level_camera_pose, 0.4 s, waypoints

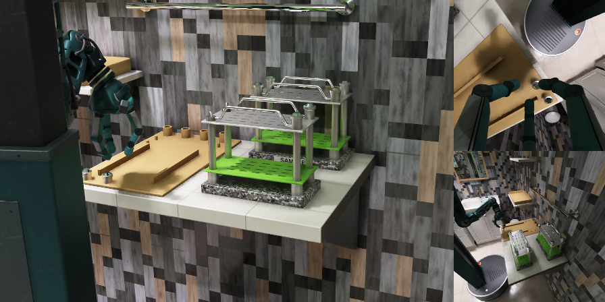R -268 436 1326, 0 100 0, -100 0 3, 38, tips 0 -27 153, 23 14 152, -24 14 152. Base. Camera 525, -1 32 95, 100 3 0
R433609581500600500400500503038t500500500i500500500m500500500 B500500500

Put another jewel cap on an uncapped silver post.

R426616584500600500400500501038
